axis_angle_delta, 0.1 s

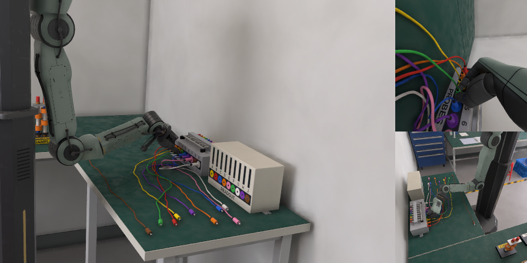R 649 -102 53, 64 -38 -67, 54 84 4, 0, tips 18 44 148, 22 69 150, 9 55 76, -14 52 68. Base. Camera -917 -1266 663, 80 54 -26, 58 -81 8

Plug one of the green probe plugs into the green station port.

position: -0.2 0.2 0.2; rotation: -0.39 0.90 0.21 0.2; index: 0.0 0.1 0.1; middle: 0.0 0.0 0.0; ring: 0.0 0.0 0.0
base: 0.0 0.0 0.0
